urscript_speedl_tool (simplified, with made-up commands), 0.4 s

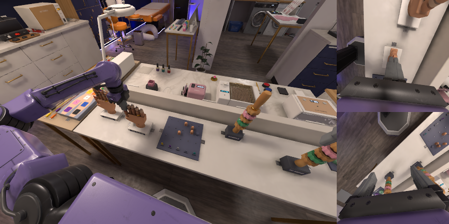R 373 224 75, 0 100 0, -65 0 76, 94. L -232 454 413, 0 100 0, 30 0 96, 0. Base. Camera 619, 0 76 65, 100 0 0

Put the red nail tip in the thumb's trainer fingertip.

right: speedl(in_tool([0.000, 0.000, 0.000, 0.00, 0.00, 0.00]), a=5)
right: rq_move(0)
left: speedl(in_tool([0.001, 0.000, 0.007, 0.00, 0.00, 0.00]), a=5)
left: rq_move(255)
set_base([0.000, 0.000, 0.000])
